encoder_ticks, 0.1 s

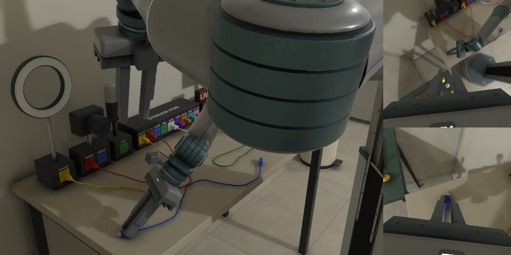R joints 29 16 -76 93 -4 -62 62, 564 43 777, 62 23 -75, 35 -94 0, 18. L joints 80 56 -75 130 87 -79 10, 507 195 1161, 16 -31 -94, -89 -46 0, 28. Torso joints 876. Base. Camera 397 848 1425, 1 -91 -41, -100 -1 0
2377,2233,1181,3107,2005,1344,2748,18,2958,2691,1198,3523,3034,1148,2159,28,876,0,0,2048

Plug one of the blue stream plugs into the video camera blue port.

2381,2236,1183,3126,2012,1328,2743,0,2958,2691,1198,3523,3034,1148,2159,28,876,0,0,2048
